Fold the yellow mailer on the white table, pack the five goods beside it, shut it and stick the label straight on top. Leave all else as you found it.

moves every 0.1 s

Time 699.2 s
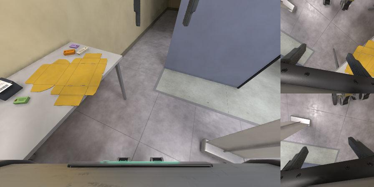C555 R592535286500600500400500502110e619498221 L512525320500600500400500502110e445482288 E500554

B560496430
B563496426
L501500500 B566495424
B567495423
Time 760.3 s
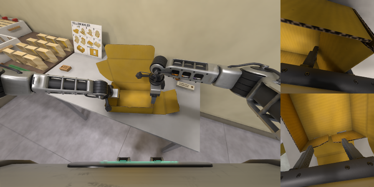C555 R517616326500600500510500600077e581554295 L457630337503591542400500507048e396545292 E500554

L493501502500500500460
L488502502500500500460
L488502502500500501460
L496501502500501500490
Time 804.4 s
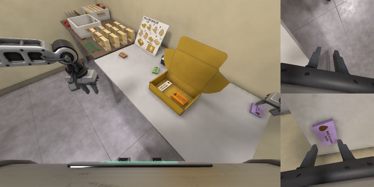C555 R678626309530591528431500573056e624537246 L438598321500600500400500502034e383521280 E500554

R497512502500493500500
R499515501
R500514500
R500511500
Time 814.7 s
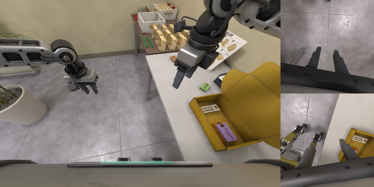C555 R535563306500600500578500563066e602525286 L437598321500600500400500502034e382521280 E500554

B504500546
L501500500 B503500535
R501500500 B502500523
R501500500 L501500501 B501500510
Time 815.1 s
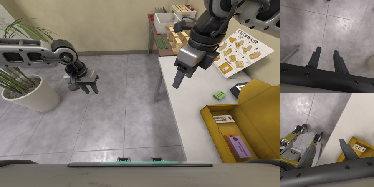C555 R535563306500600500578500563066e602525286 L438598321500600500400500502034e383521280 E500554

R501500499500501500500 B505500498
B516500487
B531499477
R501501503 B543499469
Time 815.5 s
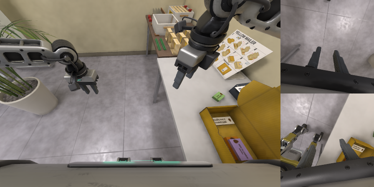C555 R535563306500600500578500562066e603525287 L438598321500600501400500502034e383521281 E500554

L501501502 B552498462
B558498458
L501500501 B561498456
B559498457
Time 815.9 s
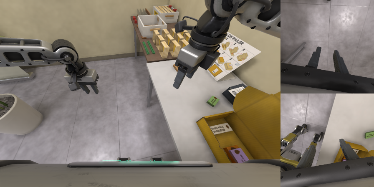C555 R535563305500600500578500562066e603525286 L438598321500600500400500502034e383521280 E500554

B554498460
B546498466
B536498474
B523499483
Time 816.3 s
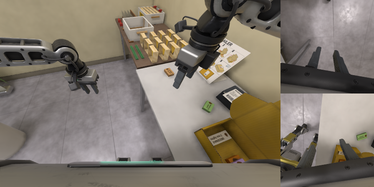C555 R535563305500600500578500562066e603525286 L438598321500600500400500502034e383521283 E500554

R499500499 L499500498 B509500492
R499499498 B501500495
L499499498 B498500491
B499500482
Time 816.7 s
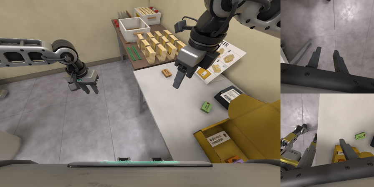C555 R535563306500600500578500562066e603525286 L438598321500600500400500502034e383521281 E500554

B500500473
L501500500 B500500465
R501500500 L501500500 B500500459
B500501452
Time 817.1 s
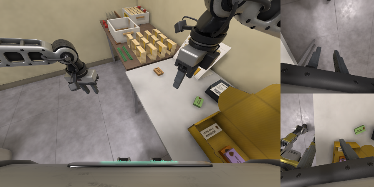C555 R535563305500600500578500562066e604525284 L438598321500600500400500502034e384521282 E500554

B500501446
B500500440
L501500500 B499500435
B499500430
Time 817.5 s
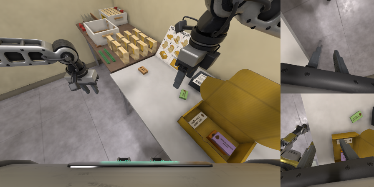C555 R535563305500600500578500562066e603525285 L438598321500600500400500502034e383521280 E500554

R500500499 B499500426
B499500423
B499500421
B499500420
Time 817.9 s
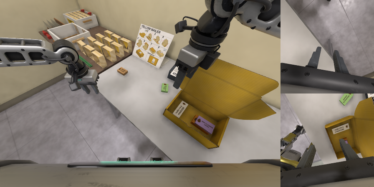C555 R535563305500600500578500562066e603525285 L438598321500600500400500502034e383521281 E500554

B499500419
B499500419
B499500420
B499500422
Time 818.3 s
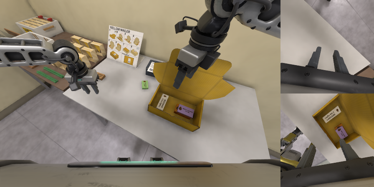C555 R535563305500600500578500562066e603525285 L438598321500600500400500502034e383521281 E500554

B499500424
B499500428
B499500432
B499500436
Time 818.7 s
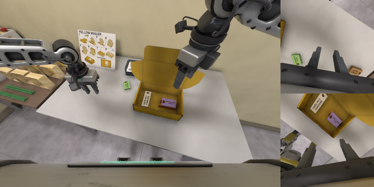C555 R535563305500600500578500562066e603525285 L438598321500600500400500502034e383521281 E500554

B499500441
B499500447
B499500454
L499500500 B500500461
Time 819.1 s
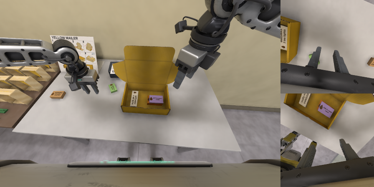C555 R535563305500600500578500562066e604525284 L438598321500600500400500502034e384521282 E500554

B500500468
B500500475
B499500483
R499500501 L499500499 B500500491
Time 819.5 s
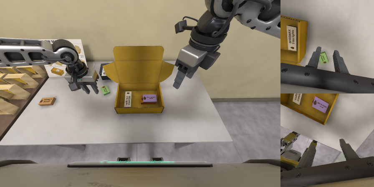C555 R535563305500600500578500562066e603525285 L438598321500600500400500502034e383521280 E500554

hold
hold
hold
hold
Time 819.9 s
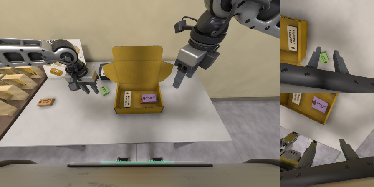C555 R535563306500600500578500562066e603525286 L438598321500600500400500502034e383521280 E500554

hold
hold
L493513514498493498536
L486525528497486496500
